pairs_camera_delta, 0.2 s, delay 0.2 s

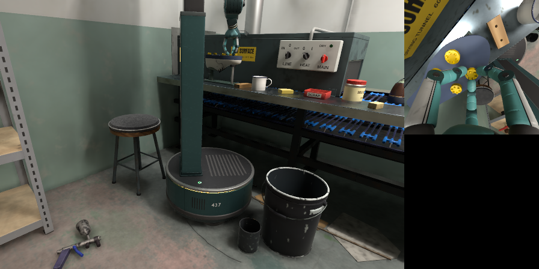R 190 -532 1497, -3 93 36, -43 31 -85, 22, tips 0 -19 152, 17 10 152, -17 10 152. Base. Camera 910, 3 -93 -35

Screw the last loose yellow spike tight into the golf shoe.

position x=+0 y=+0 z=+0 rotation rx=-1.9 ry=+48.2 rz=+18.4 grip=-16 thumb thumb_x=+0 thumb_y=+8 thumb_z=-3 index index_x=-10 index_y=-6 index_z=-5 middle middle_x=+9 middle_y=-5 middle_z=-4 | base forward=+0 left=+0 turn_left=+0.0
